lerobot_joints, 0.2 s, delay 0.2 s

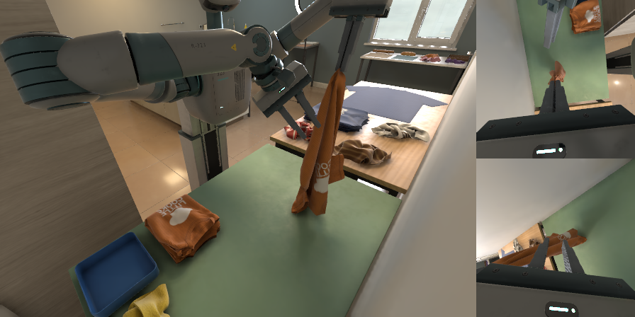R joints 119 53 -101 129 97 -53 114, 540 -115 426, 35 51 -79, -45 -65 -61, 34. L joints 130 25 -99 94 131 -85 -21, 533 39 552, 0 -21 -98, -100 0 0, 3. Torso joints 739. Base. Camera 779 -614 699, -59 57 -57, 71 70 -4
{"right_j1.pos": 119.0, "right_j2.pos": 52.7, "right_j3.pos": -101.0, "right_j4.pos": 128.6, "right_j5.pos": 96.8, "right_j6.pos": -53.4, "right_j7.pos": 113.7, "right_grip.pos": 27, "left_j1.pos": 130.4, "left_j2.pos": 25.3, "left_j3.pos": -98.8, "left_j4.pos": 94.4, "left_j5.pos": 130.9, "left_j6.pos": -85.0, "left_j7.pos": -21.4, "left_grip.pos": 2, "t1.pos": 738.5, "forward.pos": 0.0, "left.pos": 0.0, "turn_left.pos": 0.0}

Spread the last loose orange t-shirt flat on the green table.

{"right_j1.pos": 119.3, "right_j2.pos": 53.1, "right_j3.pos": -100.7, "right_j4.pos": 128.6, "right_j5.pos": 97.7, "right_j6.pos": -53.8, "right_j7.pos": 113.1, "right_grip.pos": 27, "left_j1.pos": 130.4, "left_j2.pos": 25.3, "left_j3.pos": -98.8, "left_j4.pos": 94.3, "left_j5.pos": 130.9, "left_j6.pos": -85.0, "left_j7.pos": -21.5, "left_grip.pos": 0, "t1.pos": 738.5, "forward.pos": 0.0, "left.pos": 0.0, "turn_left.pos": 0.0}
